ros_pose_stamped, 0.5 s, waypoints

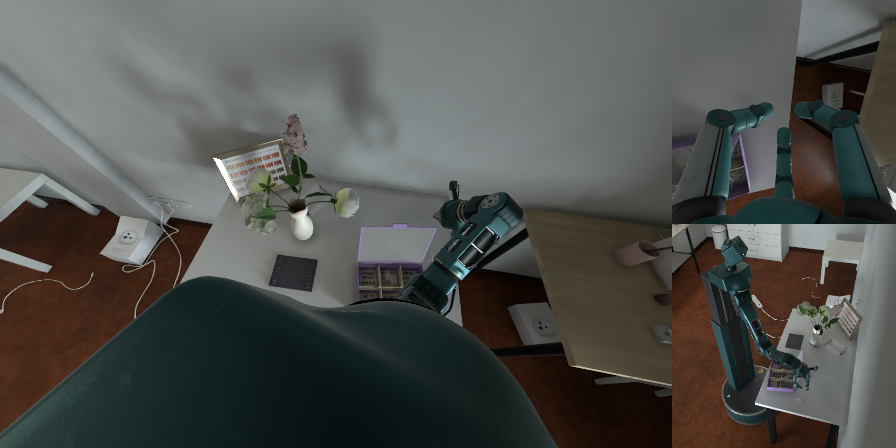R 623 -22 182, 40 -11 -91, 7 -99 15, 30, tips 0 -23 153, 20 12 153, -20 12 152. Base. Head 38 58. Camera 84 43 809, 42 33 -85, 62 -79 0
pose: {position: {x: 0.6228, y: -0.0220, z: 0.1816}, orientation: {x: 0.976, y: 0.050, z: 0.202, w: 0.067}}
gripper: {position: 0.0303}
thumb: {thumb_x: 0.0000, thumb_y: -0.0233, thumb_z: 0.1526}
index: {index_x: 0.0204, index_y: 0.0118, index_z: 0.1529}
middle: {middle_x: -0.0203, middle_y: 0.0117, middle_z: 0.1523}
base: {forward: 0.0000, left: 0.0000, turn_left: 0.000}
head: {pan: 0.665, tilt: 1.013}

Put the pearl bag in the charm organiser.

pose: {position: {x: 0.5972, y: -0.0386, z: 0.0536}, orientation: {x: 0.982, y: -0.191, z: 0.001, w: 0.000}}
index: {index_x: 0.0203, index_y: 0.0120, index_z: 0.1528}
middle: {middle_x: -0.0205, middle_y: 0.0115, middle_z: 0.1523}
base: {forward: -0.0002, left: 0.0000, turn_left: 0.000}
